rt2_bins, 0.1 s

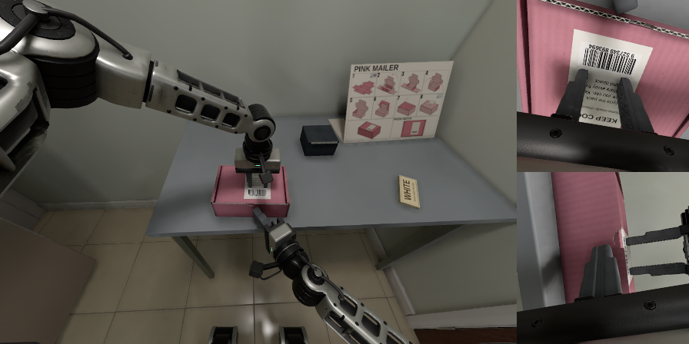R 367 3 58, 84 52 -14, 12 7 99, 0. L 447 2 91, 3 0 -100, 2 100 0, 34. Base. Head 0 49. Camera 118 0 514, 66 0 -75, 0 -100 0

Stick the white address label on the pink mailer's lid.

0 128 128 128 128 128 128 255 121 128 128 128 128 128 176 128 128 128 128 128
